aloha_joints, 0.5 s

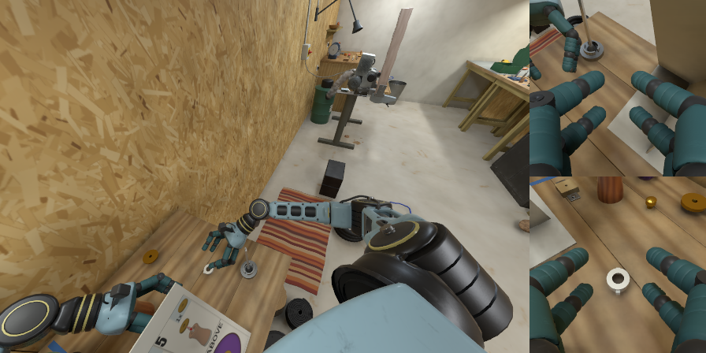R joints 25 48 -54 101 104 -45 18, 416 -55 81, 6 85 -53, 100 -7 0, 48, tips 19 -32 131, 19 32 131, -19 31 131, -19 -32 131. L joints 65 62 -91 116 125 -49 10, 335 65 162, -25 -78 -57, -95 31 0, 22, tips 19 19 131, 19 -19 131, -19 -19 131, -19 19 131. Torso joints 818. Base. Camera 120 -49 664, 59 -43 -68, -59 -81 0
[1.131, 1.090, -1.592, 2.031, 2.186, -0.857, 0.170, 0.19, 0.019, 0.019, 0.131, 0.019, -0.019, 0.131, -0.019, -0.019, 0.131, -0.019, 0.019, 0.131, 0.435, 0.845, -0.941, 1.755, 1.816, -0.790, 0.316, 0.43, 0.019, -0.032, 0.131, 0.019, 0.032, 0.131, -0.019, 0.031, 0.131, -0.019, -0.032, 0.131, 0.818, 0.000, 0.000, 0.000]

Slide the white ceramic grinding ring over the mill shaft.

[1.131, 1.090, -1.592, 2.031, 2.186, -0.857, 0.170, 0.19, 0.019, 0.019, 0.131, 0.019, -0.019, 0.131, -0.019, -0.019, 0.131, -0.019, 0.020, 0.131, 0.431, 0.702, -0.990, 1.608, 1.763, -0.761, 0.254, 0.37, 0.019, -0.030, 0.131, 0.019, 0.030, 0.131, -0.019, 0.030, 0.131, -0.019, -0.030, 0.131, 0.818, 0.000, 0.000, 0.000]
